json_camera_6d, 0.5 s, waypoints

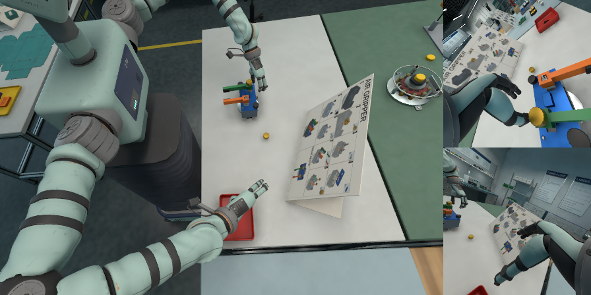R 72 125 637, 22 -7 97, 82 -52 -22, 81, tips 13 -10 103, 18 89 104, 3 90 105. L 147 -259 936, 12 45 88, -50 -74 45, 41, tips 10 -12 104, 18 -65 105, 3 -66 106. Base. Camera 1714, -12 -45 -88
{"right": {"position": [0.072, 0.125, 0.637], "rotation": [-0.523, -0.851, 0.055, 0.824, -0.521, -0.224], "gripper": 0.081, "thumb": [0.013, -0.010, 0.103], "index": [0.018, 0.089, 0.104], "middle": [0.003, 0.090, 0.105]}, "left": {"position": [0.147, -0.259, 0.936], "rotation": [-0.858, 0.493, -0.141, -0.500, -0.742, 0.446], "gripper": 0.041, "thumb": [0.010, -0.012, 0.104], "index": [0.018, -0.065, 0.105], "middle": [0.003, -0.066, 0.106]}, "base": [0.000, 0.000, 0.000]}

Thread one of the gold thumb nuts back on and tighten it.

{"right": {"position": [0.071, 0.127, 0.636], "rotation": [-0.523, -0.850, 0.054, 0.823, -0.521, -0.226], "gripper": 0.081, "thumb": [0.013, -0.010, 0.103], "index": [0.018, 0.089, 0.104], "middle": [0.003, 0.090, 0.105]}, "left": {"position": [0.124, -0.248, 0.933], "rotation": [-0.858, 0.494, -0.140, -0.501, -0.742, 0.446], "gripper": 0.040, "thumb": [0.012, -0.013, 0.104], "index": [0.018, -0.065, 0.105], "middle": [0.003, -0.065, 0.106]}, "base": [0.000, 0.000, 0.000]}
